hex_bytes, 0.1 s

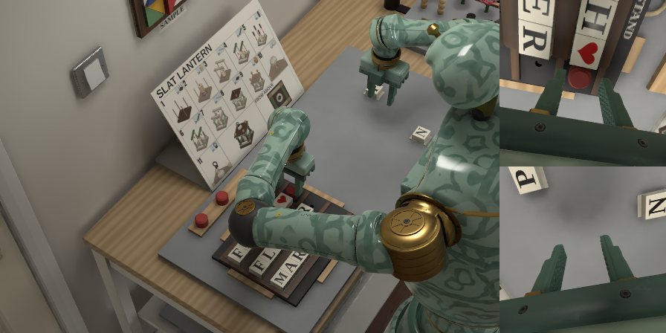R 260 1344 1351, 0 100 2, 82 1 -57, 44. L 20 1392 1111, -1 100 0, -81 -1 58, 42. Base. Camera 1457, -4 76 64, 100 5 0

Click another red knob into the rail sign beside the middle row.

80080080080080080099B89B8C27E58008008009F2800800800
